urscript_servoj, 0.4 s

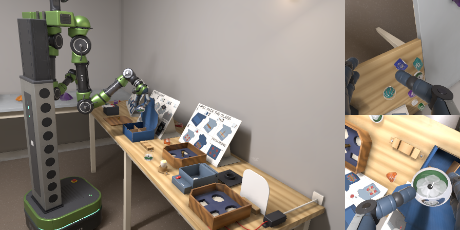R joints 30 -4 136 -36 -85 -148, 371 -494 250, 8 -28 -96, -25 92 -29, 48, tips 0 10 133, 12 75 146, -12 75 146. L joints 35 -13 126 -16 -47 -157, 432 500 180, 37 29 -88, 52 72 46, 56, tips 0 -2 139, 12 -75 146, -12 -75 146. Torso joints 638. Base. Camera -709 -1771 714, 69 66 -29, 70 -71 6
servoj([0.5234, -0.0692, 2.3703, -0.6299, -1.4902, -2.5834]) # right
rq_move(159) # right
set_thumb([0.000, 0.010, 0.133]) # right
set_index([0.012, 0.075, 0.146]) # right
set_middle([-0.012, 0.075, 0.146]) # right
servoj([0.6149, -0.2262, 2.1997, -0.2805, -0.8220, -2.7393]) # left
rq_move(142) # left
set_thumb([0.000, -0.002, 0.139]) # left
set_index([0.012, -0.075, 0.146]) # left
set_middle([-0.012, -0.075, 0.146]) # left
set_torso([0.638])
set_base([0.000, 0.000, 0.0000])

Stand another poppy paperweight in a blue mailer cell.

servoj([0.5270, -0.0678, 2.3723, -0.6252, -1.4936, -2.5869]) # right
rq_move(188) # right
set_thumb([0.000, 0.021, 0.124]) # right
set_index([0.012, 0.059, 0.151]) # right
set_middle([-0.012, 0.060, 0.151]) # right
servoj([0.6151, -0.2282, 2.2022, -0.2806, -0.8215, -2.7391]) # left
rq_move(143) # left
set_thumb([0.000, -0.003, 0.139]) # left
set_index([0.012, -0.074, 0.146]) # left
set_base([0.048, 0.096, 0.0018])
